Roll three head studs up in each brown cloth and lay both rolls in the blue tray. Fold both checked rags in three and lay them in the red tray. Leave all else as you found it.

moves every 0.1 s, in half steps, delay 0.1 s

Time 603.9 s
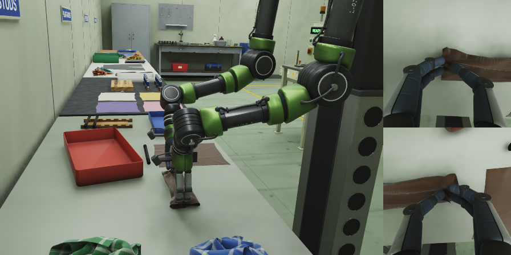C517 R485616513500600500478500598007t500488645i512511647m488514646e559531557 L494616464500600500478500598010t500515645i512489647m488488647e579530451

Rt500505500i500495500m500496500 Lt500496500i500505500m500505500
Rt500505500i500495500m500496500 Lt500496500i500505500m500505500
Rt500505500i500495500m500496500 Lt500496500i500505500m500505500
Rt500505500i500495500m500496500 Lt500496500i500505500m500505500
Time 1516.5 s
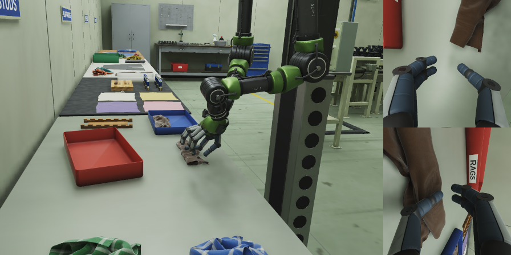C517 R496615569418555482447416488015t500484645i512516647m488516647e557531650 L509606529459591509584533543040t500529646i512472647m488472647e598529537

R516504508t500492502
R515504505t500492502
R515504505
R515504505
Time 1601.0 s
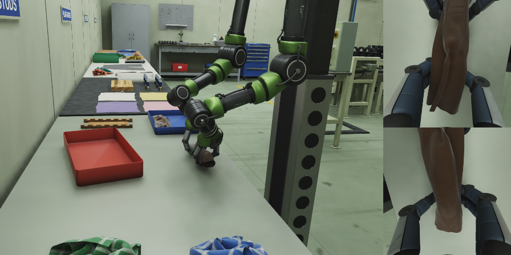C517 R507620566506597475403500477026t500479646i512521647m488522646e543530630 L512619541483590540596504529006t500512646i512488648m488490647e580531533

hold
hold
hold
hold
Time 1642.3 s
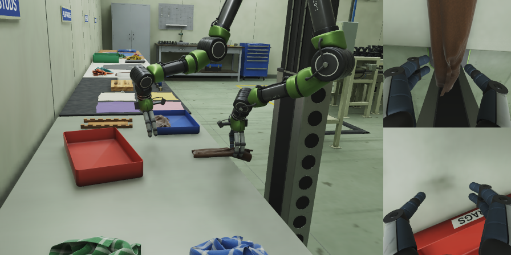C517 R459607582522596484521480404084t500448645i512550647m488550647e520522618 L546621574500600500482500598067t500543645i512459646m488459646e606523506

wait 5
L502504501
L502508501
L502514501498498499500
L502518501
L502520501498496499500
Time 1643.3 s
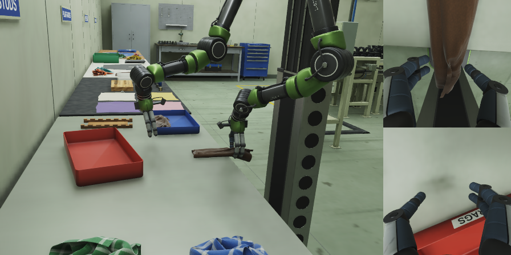C517 R459607582522596484521480404084t500448645i512550647m488550647e520522618 L546622574500600499482501598067t500543645i512459646m488459646e605524507

L502522501
L502522501
L502522501500498500500
L502522501500498500500
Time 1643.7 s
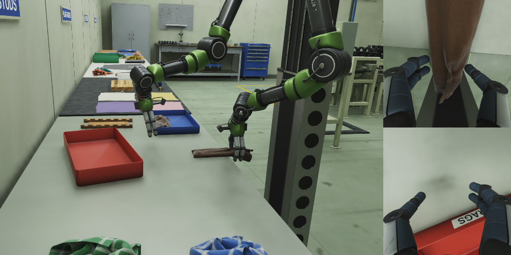C517 R459607582522596484521480404084t500448645i512550647m488550647e520522618 L546625574500600499480501598067t500543645i512459646m488459646e604524507

L502522501500496500500
L501520503
L501516503
hold
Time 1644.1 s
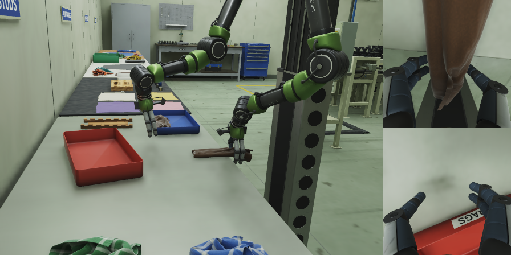C517 R459607582522596484521480404084t500448645i512550647m488550647e520522618 L546629574500600499479501598067t500543645i512459646m488459646e602525509

hold
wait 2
Lt500492500i500508500m500509500
Lt500488500i500512500m500512500
Lt500488500i500512500m500512500
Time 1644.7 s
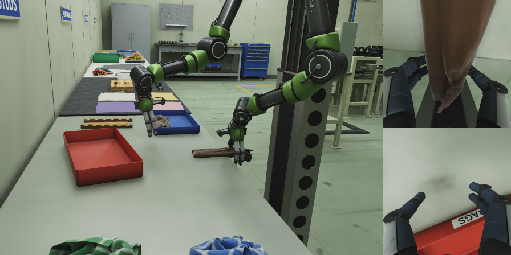C517 R459607582522596484521480404084t500448645i512550647m488550647e520522618 L546630574500600499479501598065t500542645i512460646m488460646e602525509

Lt500488500i500512500m500512500
Lt500488500i500512500m500512500
Lt500488500i500512500m500512500
Lt500488500i500512500m500512500
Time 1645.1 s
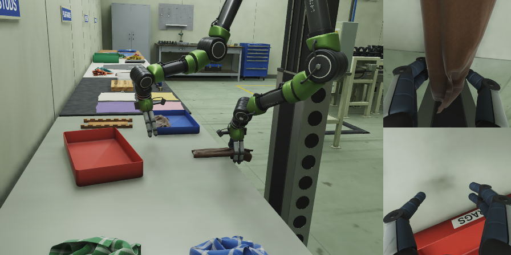C517 R459607582522596484521480404084t500448645i512550647m488550647e520522618 L546630574500600499479501598030t500524646i512477647m488477646e602525509

Lt500494500i500505500m500505500
Lt500494498i500505499m500505499
Lt500486494i500511496m500511496
Lt500479490i500517493m500517493
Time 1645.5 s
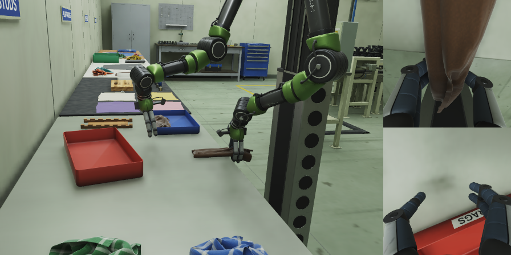C517 R459607582522596484521480404084t500448645i512550647m488550647e520522618 L546630574500600499479501598011t500514645i512485646m488486646e602525509

hold
Lt500488494i500511496m500510496
hold
Lt500491496i500507498m500509497
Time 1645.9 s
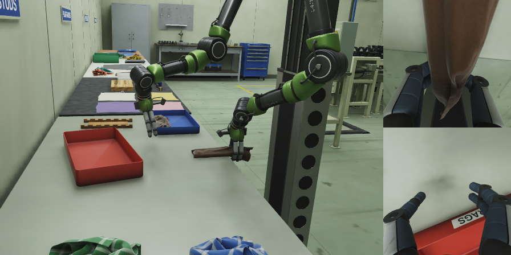C517 R459607582522596484521480404084t500448645i512550647m488550647e520522618 L546630574500600499478501598000t500503640i512495642m488494643e602525509

Lt500492497i500506498
Lt500493497i500505498m500508497
Lt500494498i500505499m500507498
Lt500496499i500503499m500506498
Lt500497499i500502499m500505498
Lt500498500i500502500m500504499
Lt500500501i500500501m500502500
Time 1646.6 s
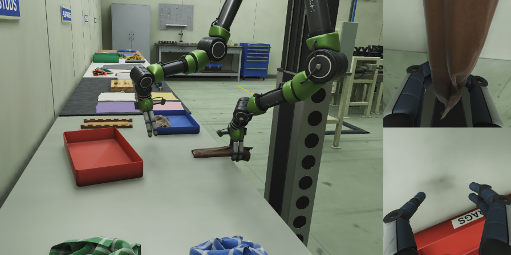C517 R459607582522596484521480404084t500448645i512550647m488550647e520522618 L546630574500600499478501598000t500504641i512495644m488493645e602525509

Lt500502501i500499500m500501500
Lt500502501i500499500
Lt500503502i500499501m500500501
Li500499501m500499501
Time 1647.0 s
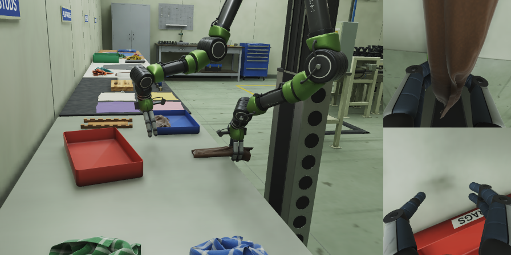C517 R459607582522596484521480404084t500448645i512550647m488550647e520522618 L546630574500600499478501598000t500507643i512492645m488494645e602525509

Lt500502501i500499501m500498501
hold
hold
hold
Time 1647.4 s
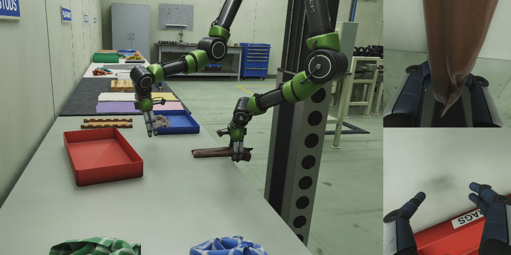C517 R459607582522596484521480404084t500448645i512550647m488550647e520522618 L546630574500600499479501598000t500509645i512491646m488492646e602525509

hold
hold
hold
hold
Lt500500501
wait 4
L500500500
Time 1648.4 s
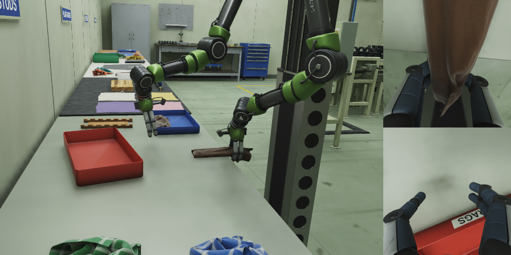C517 R459607582522596484521480404084t500448645i512550647m488550647e520522618 L546630574500600499479501598002t500510646i512491646m488492646e602525509

L497500501 B499501500
L495500503 B498501500
L492498504 B496502500
L492498504 B495502500
L490498505 B495503500
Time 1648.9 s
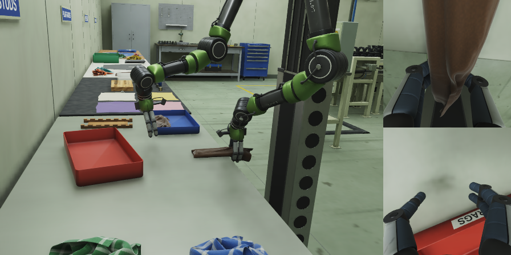C517 R460607582522596484521479404084t500448645i512550647m488550647e521522618 L546630574500600499478501598001t500510646i512491646m488492646e603525509

L488498504 B494503500
L483498507 B493504500
R500500500 L479500506 B492504500
L479500508 B492504500
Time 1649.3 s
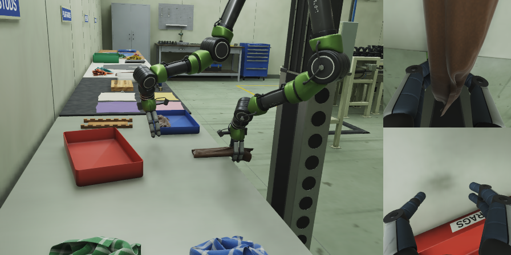C517 R463607581522596484521479404084t500448645i512550647m488550647e525522617 L547630574500600499479501598002t500510646i512491646m488491646e605526511

L477498507 B491505500
L473498510 B490505500
L472498510 B489506500
L470498509 B488506500
